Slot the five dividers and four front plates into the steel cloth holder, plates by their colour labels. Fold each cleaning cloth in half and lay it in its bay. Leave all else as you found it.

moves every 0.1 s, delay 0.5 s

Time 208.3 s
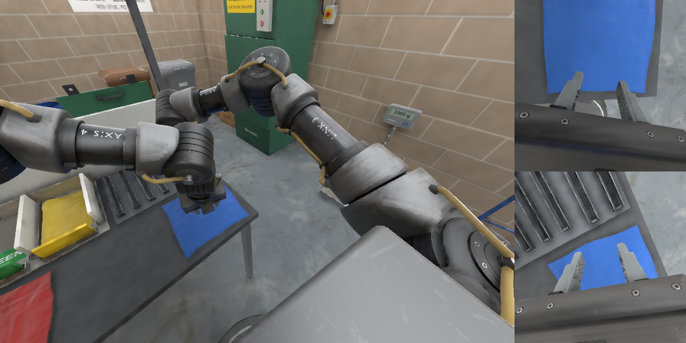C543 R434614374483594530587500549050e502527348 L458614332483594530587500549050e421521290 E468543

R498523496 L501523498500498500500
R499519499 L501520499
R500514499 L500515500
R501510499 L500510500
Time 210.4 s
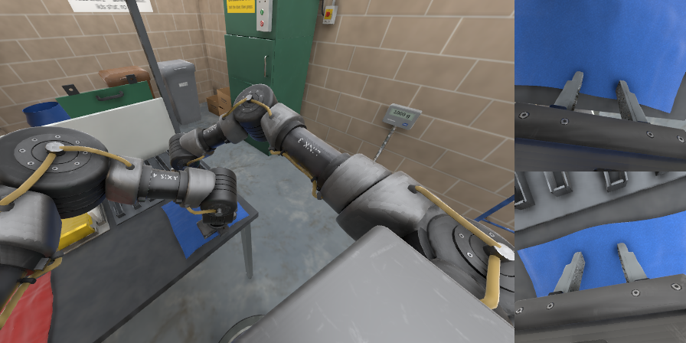C543 R431639367478594527578500563050e499542349 L461639330479594527578500562050e429539296 E468543

hold
hold
hold
R501501500500500500496 L500501500500500500496
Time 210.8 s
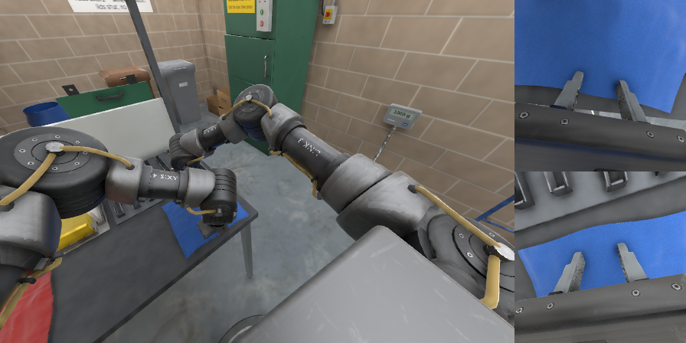C543 R431639367479594527578500563045e498542349 L461639330479594527578500562047e429539296 E468543

hold
L500501500500500500497
hold
hold
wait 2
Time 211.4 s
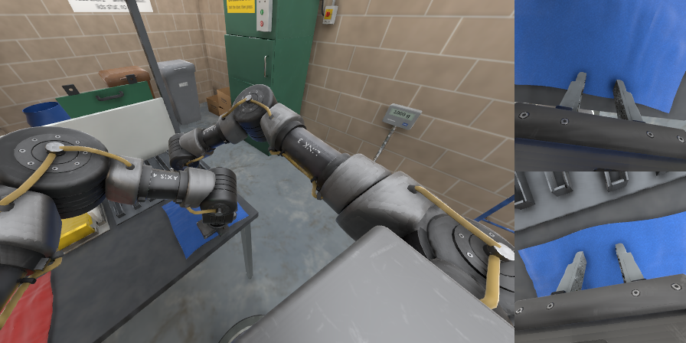C543 R431639367478594527578500563041e499542349 L461639330479594527578500562042e429539296 E468543

hold
L500501500500500500503
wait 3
L500501500500500500497
hold
hold
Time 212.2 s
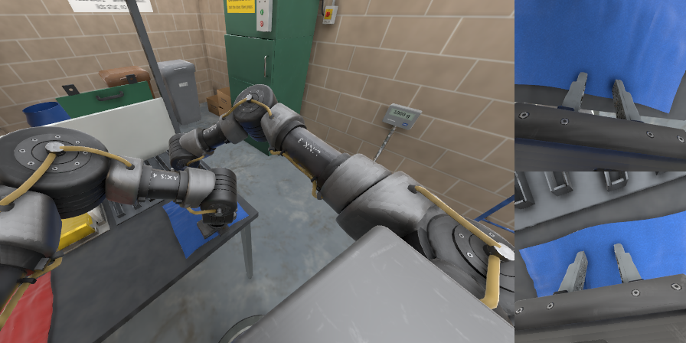C543 R431639367478594527578500563041e499542349 L461639330479594527578500563041e429539296 E468543

hold
hold
hold
L500501500499500500503
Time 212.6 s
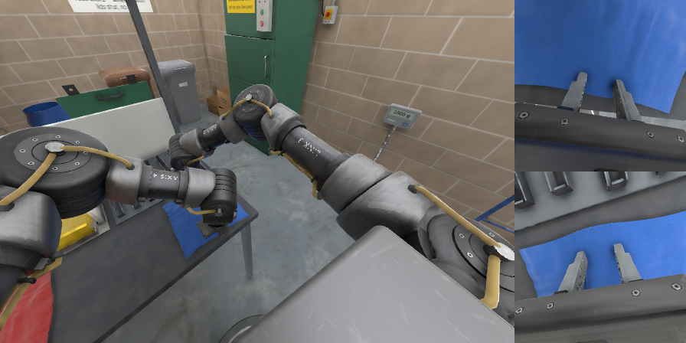C543 R431639367478594527578500563041e499542349 L461639330479594527578500563039e429539296 E468543

hold
hold
L500501500500500500497
hold
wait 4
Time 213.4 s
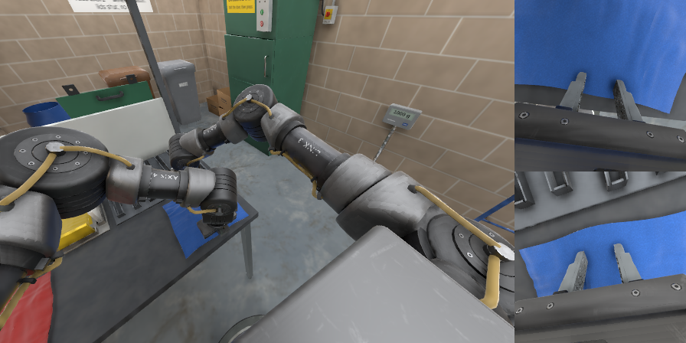C543 R431639367478594527578500563041e499542349 L461639330479594527578500563042e429539296 E468543

hold
L500501500500500500503
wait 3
L500501500500500500497
hold
hold
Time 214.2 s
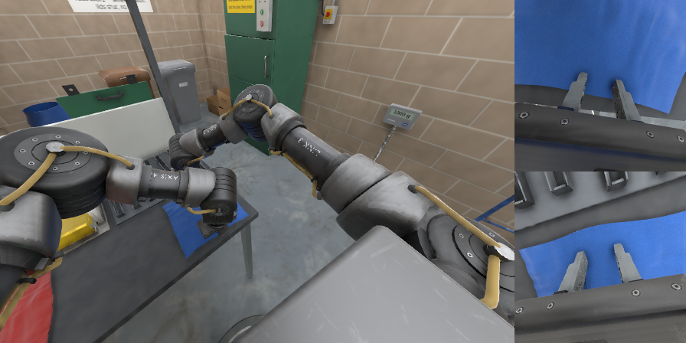C543 R431639367478594527578500563041e499542349 L461639330479594527578500563041e429539296 E468543

hold
hold
hold
hold
L500501500500500500503
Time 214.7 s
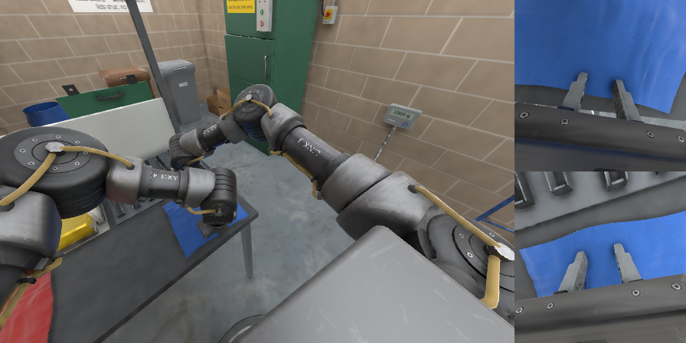C543 R431639367478594527578500563041e499542349 L461639330478594527578500563039e429539296 E468543

hold
hold
L500501499500501500497
hold
L500502500499500500500
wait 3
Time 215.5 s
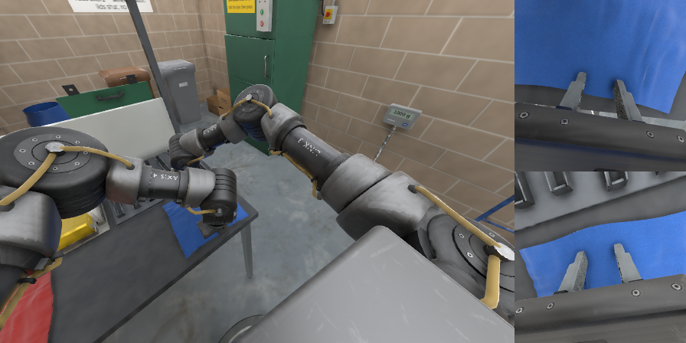C543 R431639367478594527578500563041e499542349 L461639330478594527578500563041e429539296 E468543

hold
L500501500500500500503
hold
hold
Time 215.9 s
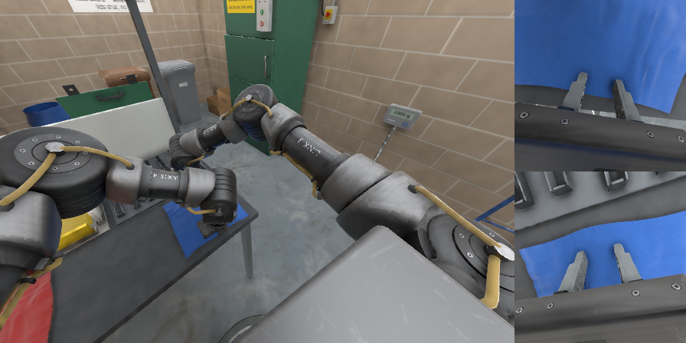C543 R431639367478594527578500563041e499542349 L461639330479594527578500562039e429539296 E468543

R500501500500500500495 L500501500500500500495
hold
hold
hold
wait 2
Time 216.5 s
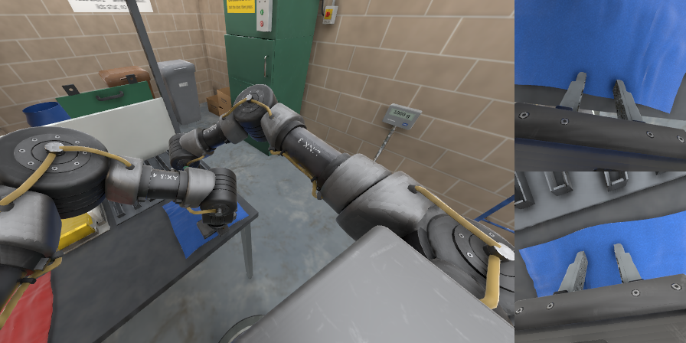C543 R431639367478594527578500563037e499542349 L461639330479594527578500562041e429539296 E468543

R500501501500500500495 L500501500500500500495
hold
hold
hold
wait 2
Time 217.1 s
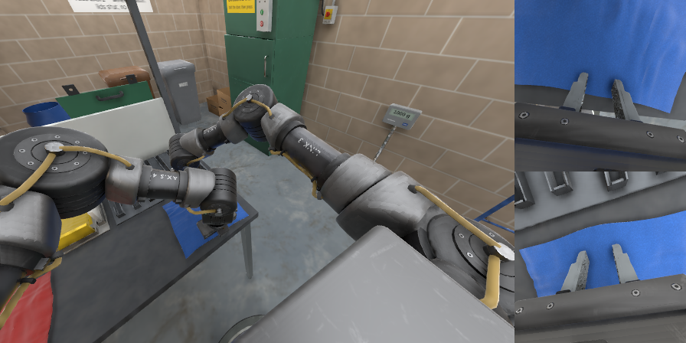C543 R431639367478594527578500563036e499542349 L461639330479594527578500562032e429539296 E468543

R500501500500500500496 L500501500500500500496
hold
hold
L500501500499500500497
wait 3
